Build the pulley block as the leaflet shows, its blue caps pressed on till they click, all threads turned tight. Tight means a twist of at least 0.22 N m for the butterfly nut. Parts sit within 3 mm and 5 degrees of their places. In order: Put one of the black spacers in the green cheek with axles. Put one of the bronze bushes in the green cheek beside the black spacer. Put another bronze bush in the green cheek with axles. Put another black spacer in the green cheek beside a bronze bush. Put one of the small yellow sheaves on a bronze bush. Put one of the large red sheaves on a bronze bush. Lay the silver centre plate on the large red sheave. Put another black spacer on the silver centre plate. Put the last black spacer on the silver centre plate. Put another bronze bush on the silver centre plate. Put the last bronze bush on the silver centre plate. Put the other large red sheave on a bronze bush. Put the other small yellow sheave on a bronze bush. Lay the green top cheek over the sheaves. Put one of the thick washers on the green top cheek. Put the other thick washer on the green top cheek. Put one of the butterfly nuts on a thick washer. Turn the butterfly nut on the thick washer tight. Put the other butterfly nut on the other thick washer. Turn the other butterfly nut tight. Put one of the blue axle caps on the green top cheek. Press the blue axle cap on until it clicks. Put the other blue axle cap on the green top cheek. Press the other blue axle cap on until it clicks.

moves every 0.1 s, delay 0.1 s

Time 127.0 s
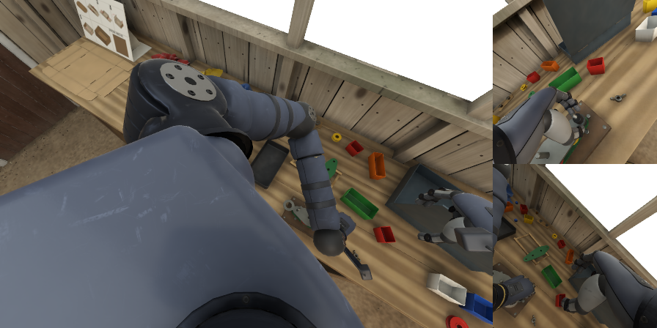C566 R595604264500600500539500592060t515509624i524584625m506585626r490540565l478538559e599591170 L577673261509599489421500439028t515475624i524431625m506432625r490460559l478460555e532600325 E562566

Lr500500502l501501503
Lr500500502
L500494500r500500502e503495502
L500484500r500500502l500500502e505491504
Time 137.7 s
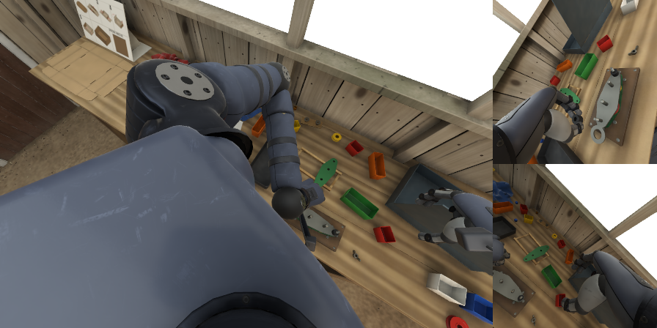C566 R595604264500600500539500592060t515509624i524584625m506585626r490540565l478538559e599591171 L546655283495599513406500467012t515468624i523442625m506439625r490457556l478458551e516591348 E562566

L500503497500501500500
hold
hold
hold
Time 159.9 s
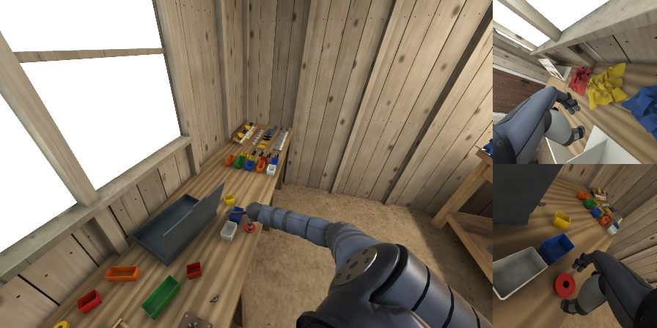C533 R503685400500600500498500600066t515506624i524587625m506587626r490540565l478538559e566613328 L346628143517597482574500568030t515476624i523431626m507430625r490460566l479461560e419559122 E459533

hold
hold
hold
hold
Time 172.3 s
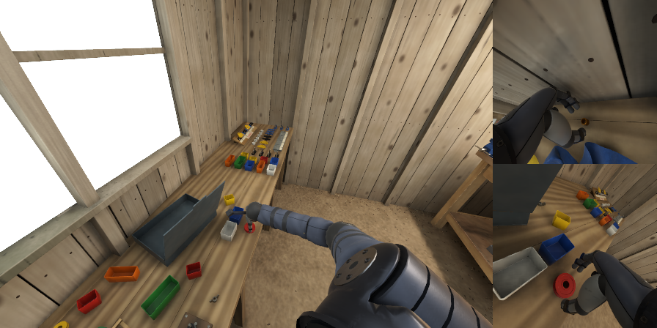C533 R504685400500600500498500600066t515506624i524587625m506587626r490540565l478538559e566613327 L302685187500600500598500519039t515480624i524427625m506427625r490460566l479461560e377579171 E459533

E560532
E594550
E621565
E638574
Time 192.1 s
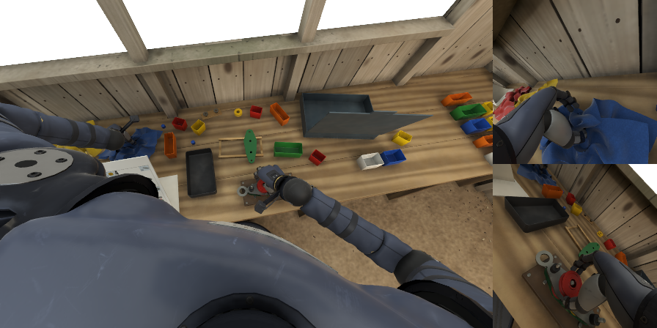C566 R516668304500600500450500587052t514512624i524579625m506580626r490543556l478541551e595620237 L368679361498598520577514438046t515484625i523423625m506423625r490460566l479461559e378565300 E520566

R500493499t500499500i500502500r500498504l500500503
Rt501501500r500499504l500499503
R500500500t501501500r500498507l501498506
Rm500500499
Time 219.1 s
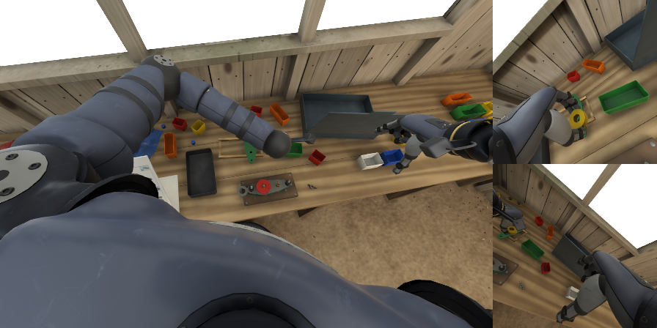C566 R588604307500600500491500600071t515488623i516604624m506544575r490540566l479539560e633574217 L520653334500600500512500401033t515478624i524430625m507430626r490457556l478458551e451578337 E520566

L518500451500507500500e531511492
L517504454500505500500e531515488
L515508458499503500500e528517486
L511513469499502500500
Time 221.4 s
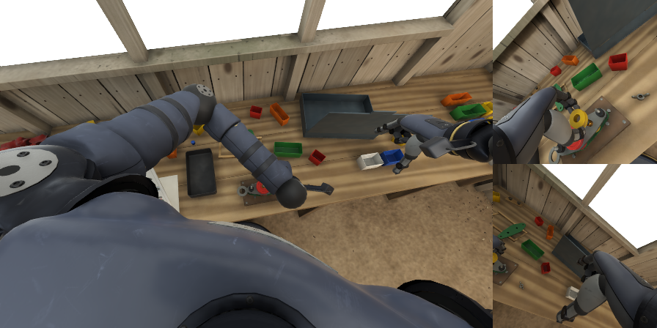C566 R588604307500600500491500600071t515488623i516604624m506544575r490540566l479539560e633574217 L530660306500600500500500400033t515478624i523429625m507430626r490457556l478458551e470589329 E520566

L499515500
L499517500
L499516500499500500500
L500509500
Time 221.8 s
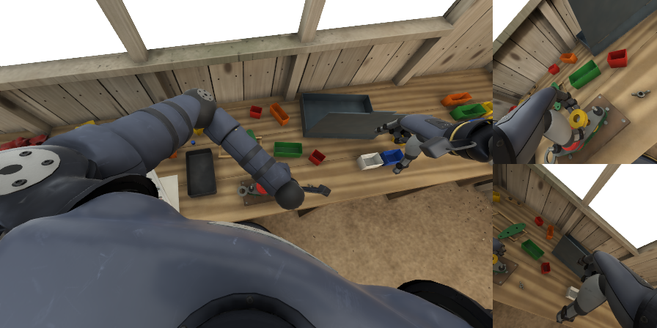C566 R588604307500600500491500600071t515488623i516604624m506544575r490540566l479539560e633574217 L530665306500600500500500400033t515478624i523429625m506430626r490457556l478458551e469592327 E520566

hold
hold
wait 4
L499500499
Le502497501
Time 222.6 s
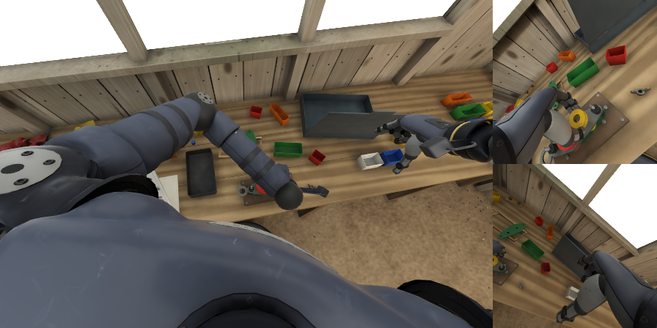C566 R588604307500600500491500600071t515488623i516604624m506544575r490540566l479539560e633574217 L530667306500600499500499400033t515478624i523429625m506430626r490457556l478458551e469593327 E520566

hold
hold
Lt499486497i500507498
hold
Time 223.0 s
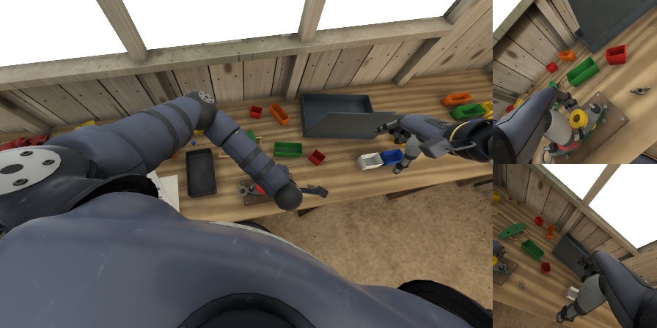C566 R588604307500600500491500600071t515488623i516604624m506544575r490540566l479539560e633574217 L530668306500600499500499400033t515478624i523429625m506430626r490457556l478458551e470593327 E520566

hold
hold
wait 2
Lt502486498
hold
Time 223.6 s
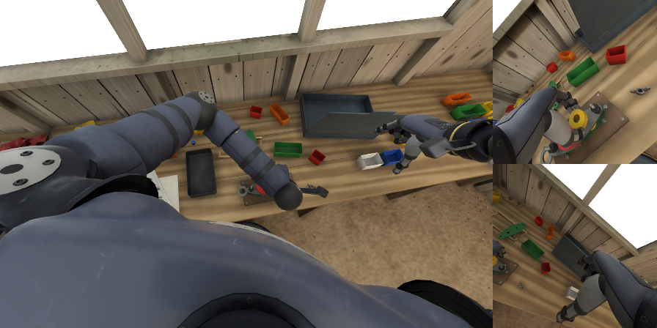C566 R588604307500600500491500600071t515488623i516604624m506544575r490540566l479539560e633574217 L530668306500600499500499400033t513478624i524430625m507430626r490457556l478458551e470593327 E520566

hold
hold
hold
L500500501
L501501501
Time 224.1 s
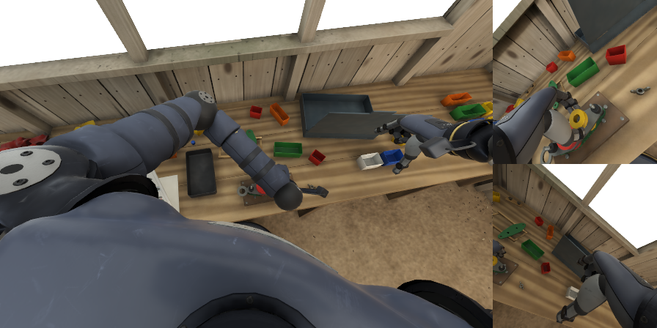C566 R588604307500600500491500600071t515488623i516604624m506544575r490540566l479539560e633574217 L530668306500600499500499400033t514478625i524430625m507430626r490457556l478458551e470593327 E520566

L501503501
L500504500
L499504499
L500504499
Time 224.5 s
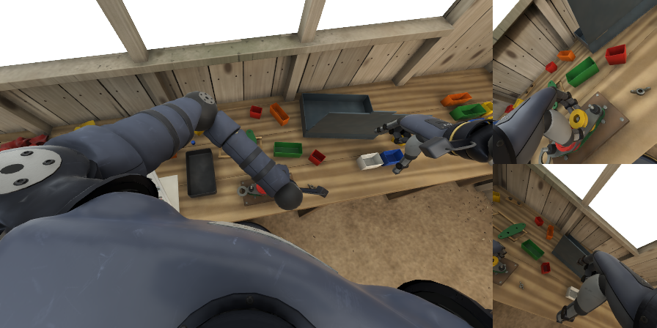C566 R588604307500600500491500600071t515488623i516604624m506544575r490540566l479539560e633574217 L530669306500600499500499400033t514478625i524430625m507430626r490457556l478458551e470593326 E520566

L500505500
L500505500
L500504500
L500501500
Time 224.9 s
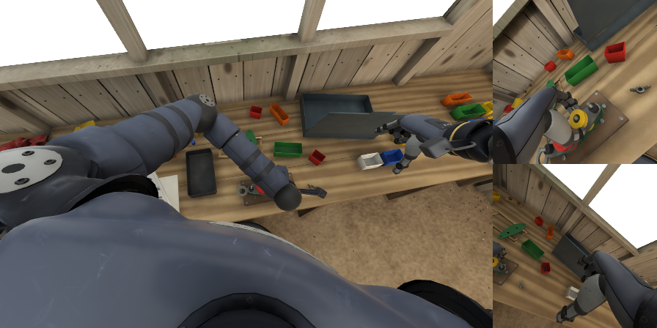C566 R588604307500600500491500600071t515488623i516604624m506544575r490540566l479539560e633574217 L530671306500600499500499400033t514478625i524430625m507430626r490457556l478458551e470594326 E520566

hold
Lt502485497
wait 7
Lt502486497
Lt501493499i499503500m500503499
L500499500t500501500i500499500m500499500
L500496500501500500500t500502500i500498500m500498500
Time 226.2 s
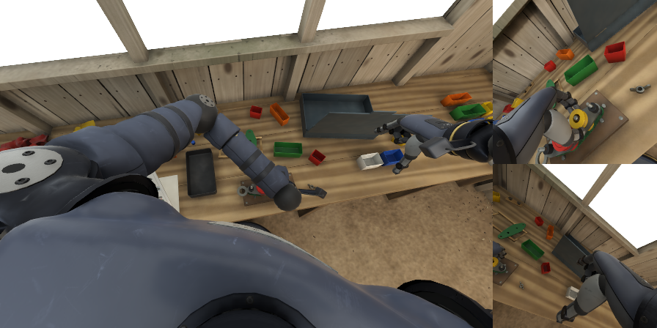C566 R588604307500600500491500600071t515488623i516604624m506544575r490540566l479539560e633574217 L530671306500600499500499400034t515478625i524429625m507430626r490457556l478458551e470594326 E520566

L500492500t500503500i500497500m500497500
L500490499
L499490499t500502500i500499500
Lt500501500m500498500r500502504l500501504
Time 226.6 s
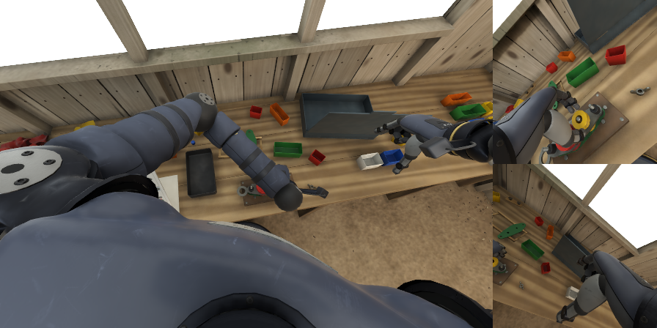C566 R588604307500600500491500600071t515488623i516604624m506544575r490540566l479539560e633574217 L530668306500600500500500400040t514481625i524427625m507427626r490457556l478458551e470593326 E520566

Lt501500500m500499500r500501503l500501503
L500500500i500499500r500502507l501502506
Lr500501504l500500503
Lt500499500r500500504l500500503
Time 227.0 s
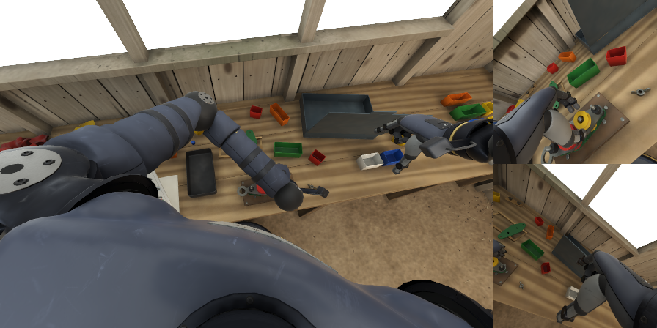C566 R588604307500600500491500600071t515488623i516604624m506544575r490540566l479539560e633574217 L530667306500600500500500400041t515482625i524426625m507425626r490459561l479460555e469593327 E520566

Lr500500502l500500502
Lr500500502
hold
Lr500500502l500500501
Lr500501501
Lr500501501
Ll501501501
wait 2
Lt500491500i500508500m500509500
L500501500t500488500i500512500m500512500
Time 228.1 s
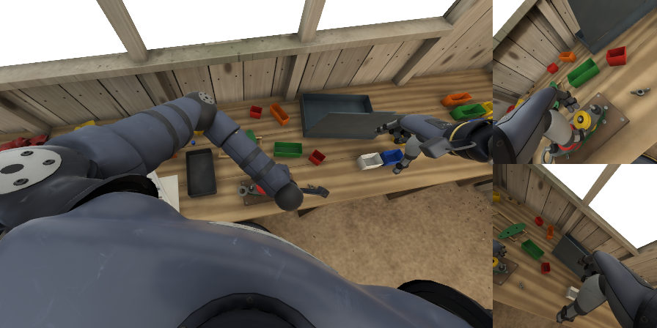C566 R588604307500600500491500600071t515488623i516604624m506544575r490540566l479539560e633574217 L530667306500600500500500400040t515481625i524426625m507425626r490460566l479461560e469593327 E520566

Lt500497499i500503500m500503499
Lt501485496i499507498m499507497r500500499l500500499
Lt500497500i500503500m500503500r500500501l500499500
Lt501487497i499508499m500508498r500500499l500500499
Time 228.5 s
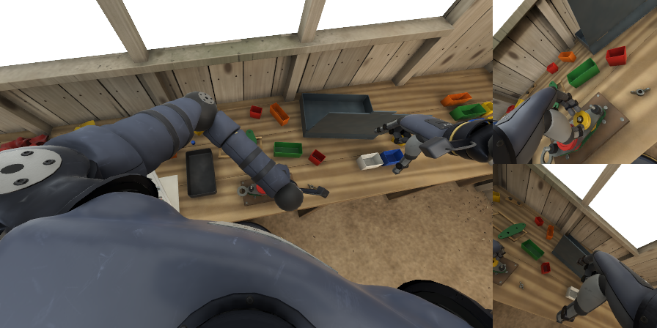C566 R588604307500600500491500600071t515488623i516604624m506544575r490540566l479539560e633574217 L530667306500600500500500400023t515471624i524434625m506434625r490460566l479461559e469593326 E520566

Lt503474488i498515495m499514494r500500497l500500498
Lt499503501i500500501m500499501r499500500l500500501
Lt500496499i500502499m500502500r499500500l501500500
Lt499515506i501494502m501492504r500500502l500500502
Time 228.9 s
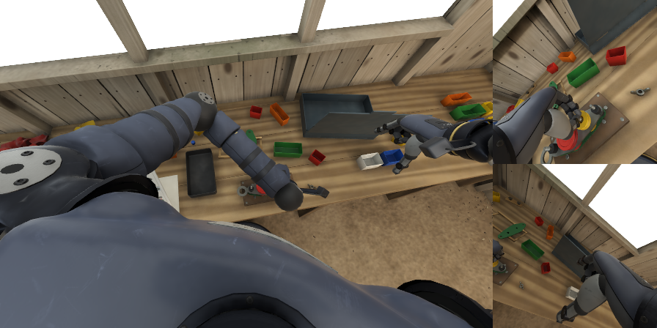C566 R588604307500600500491500600071t515488623i516604624m506544575r490540566l479539560e633574217 L530667306500600500500500400000t516453619i523444623m506445621r490460564l479461558e470593326 E520566

L500501500
hold
L499502500
L499504500
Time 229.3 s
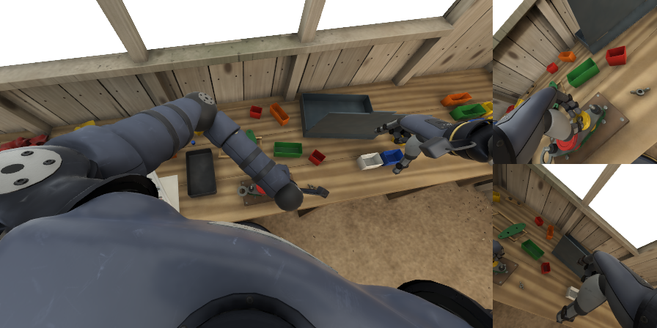C566 R588604307500600500491500600071t515488623i516604624m506544575r490540566l479539560e633574217 L530667306500600500500500400015t515468625i524438625m506438625r490460566l478461560e469593326 E520566

L499505500
L499507500e503501499
L499509500t499501500
L499511500
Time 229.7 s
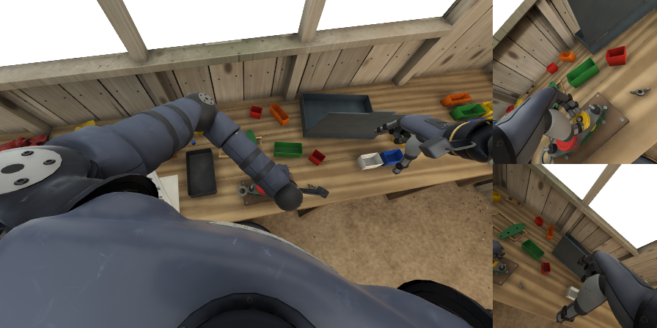C566 R588604307500600500491500600071t515488623i516604624m506544575r490540566l479539560e633574217 L530668306500600500500500400015t515468625i524438625m506438625r490460566l478461560e470593327 E520566

L499512500i500499501
L499512499
L499511499i500498501
L498512499t500501500
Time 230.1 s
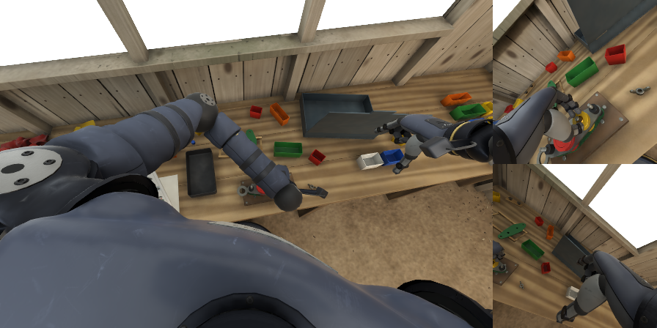C566 R588604307500600500491500600071t515488623i516604624m506544575r490540566l479539560e633574217 L530670306500600500500500400015t515469624i523439625m506438625r490460566l478461560e470594326 E520566

L498514500
L498516500i501498501m500500501
hold
L498517500
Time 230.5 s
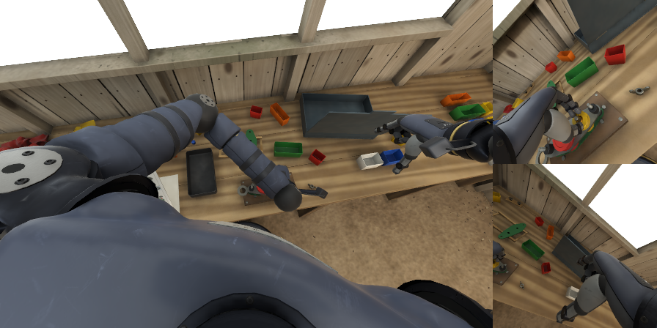C566 R588604307500600500491500600071t515488623i516604624m506544575r490540566l479539560e633574218 L531670307501600501500501400015t514468624i523438625m506438625r490460566l478461560e470594327 E520566

hold
Lt501501501i501497501
hold
Li501496501m499499501
hold
hold
Lm500499501
Lt502502501i502496501
hold
hold
Lt503502502m501499502
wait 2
Li500496501
hold
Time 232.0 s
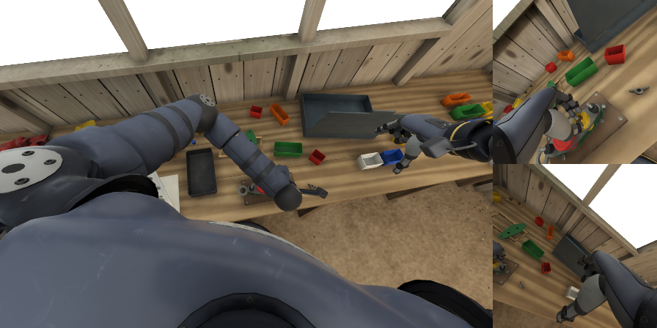C566 R588604307500600500491500600071t515488623i516604624m506544575r490540566l479539560e633574218 L531670307501600500499500400015t515467625i524437625m507438625r490460566l478461560e470594327 E520566

Lt503504501m500498501
Li500497501
hold
Lt503505501
Li500498501
hold
Li499498501
L498517500t504505501
Lm500497502
Lt505505502
hold
Li500497501m500496502
hold
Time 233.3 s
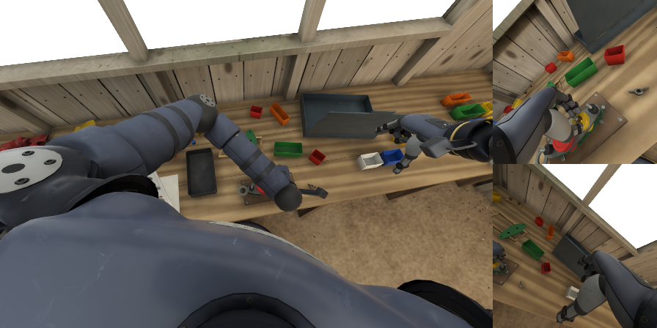C566 R588604307500600500491500600071t515488623i516604624m506544575r490540566l479539560e633574218 L531670307501600501499501400015t514468624i523437626m506438625r490460566l478461560e470594327 E520566

Lt506506502i501498501
Lt506508502i501496501m501494502
L497512500t507518501i500486500m501484501
L497506500t507530500i501475500m500473500
L498497501t504538497i501464497m500463497e501497501
L499485502t497517499i500473498m499468498e501491505
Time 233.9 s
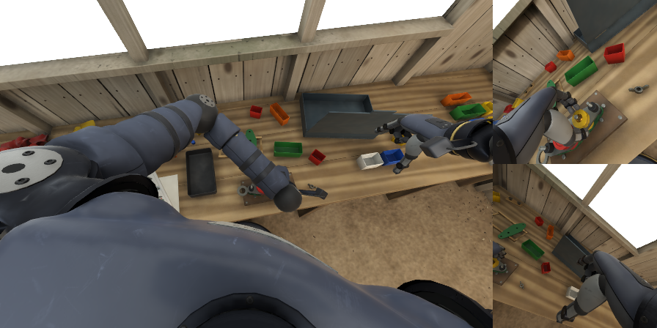C566 R588604307500600500491500600071t515488623i516604624m506544575r490540566l479539560e633574217 L530670306500600500500500400053t521488625i524421626m507420626r490460566l478461560e470594326 E520566

L501473503500501500500t495503499i499494499m500493499e501485508
L502469504500502500500t497494500i499506501m500507501e499483510
L507470515500506500500t497495500m500510502e497477513
L512475527500512500500i500504501m500506501e493472516
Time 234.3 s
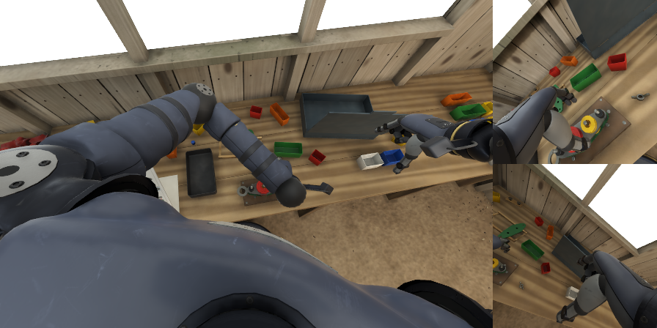C566 R588604307500600500491500600071t515488623i516604624m506544575r490540566l479539560e633574217 L531659307500600500497500400075t517497624i524408625m506407624r490460566l478461560e470589329 E520566

L516481537500516500500e489469517
L517486541500518500500e487470515
L518488542500518500500e487473512
L517489540500518500500e487476510
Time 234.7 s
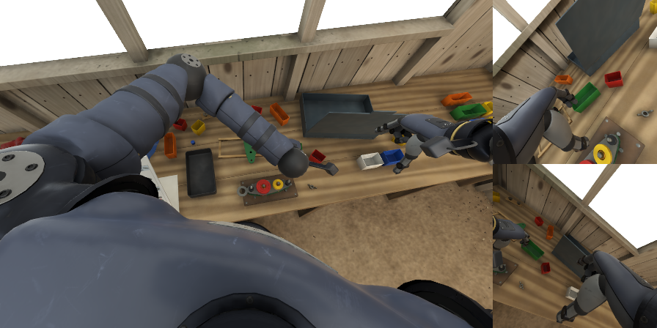C566 R588604307500600500491500600071t515488623i516604624m506544575r490540566l479539560e633574216 L539650325499600500470500404071t515496624i524411625m506410625r490460566l478461560e464574337 E520566

L514489539500518499500e486476509
L511489537500519499500
L505489534500518500500
L499489530500518500500
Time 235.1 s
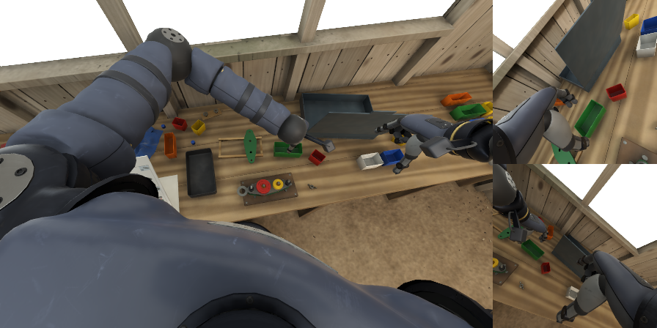C566 R588604307500600500491500600071t515488623i516604624m506544575r490540566l479539560e633574217 L543646340500600500448500414071t515496624i524411625m506410625r490460566l478461560e460566340 E520566

L490489525500518499500
L482489519500519499500
L471490511500519500500e464479502
Re500500500 L461490505500518500500e459476500
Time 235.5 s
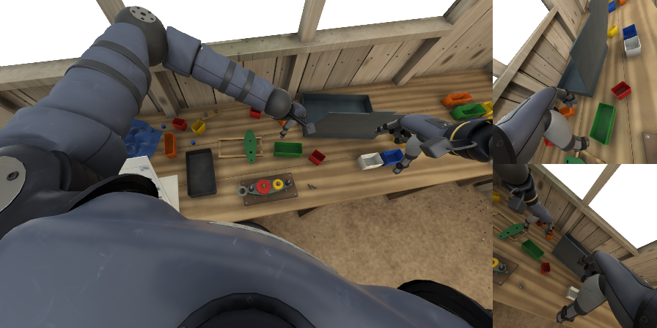C566 R588604307500600500491500600071t515488623i516604624m506544575r490540566l479539560e633574217 L538641349500600500427500432071t515496624i524411625m506410625r490460566l478461560e449559342 E520566

L455494501500518500500e456479497
Re500503501 L453499499500518500500e457482494
L457506500500518500500e466484493
L463516502499518500500e477491494
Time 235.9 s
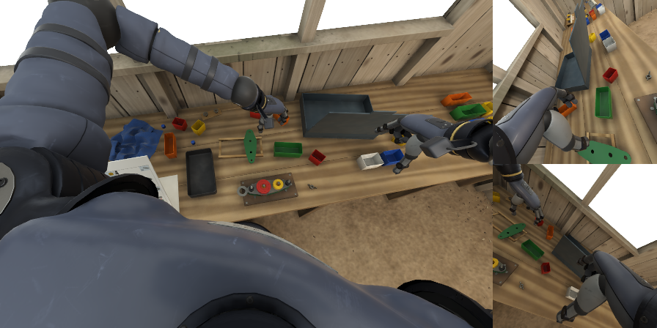C566 R588604307500600500491500600071t515488623i516604624m506544575r490540566l479539560e633574217 L519639350500600501411500454071t515496624i524411625m506410625r490460566l478461560e431549340 E520566

L471527505499518500500e497492499
L478535508500518500500
L487530508500514500500
L493521505500508500500
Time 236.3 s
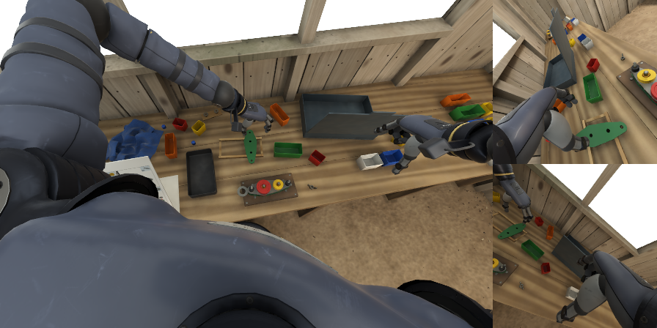C566 R588605307500600500491500600071t515488623i516604624m506544575r490540566l479539560e633574217 L507652352500600500402500479070t515496624i524411625m506410625r490460566l478461560e429546340 E520566

L497514503500505500500
L497514502500504500500
Re501500500 L497514502500504500500e506509501
L496515502500504500500e502513501
